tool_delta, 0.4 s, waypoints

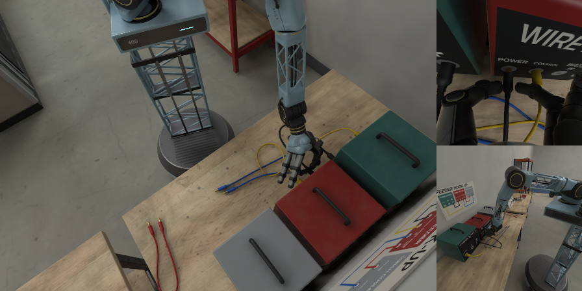R 265 1016 400, 27 73 -63, -82 -17 -55, 21, tips 0 -23 158, 30 125 157, 0 21 160, -30 125 157. Base. Camera 1952, -10 88 47, 99 11 0

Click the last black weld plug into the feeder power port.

R485499489500500500501t500500500i500499500m500500500 B500500500
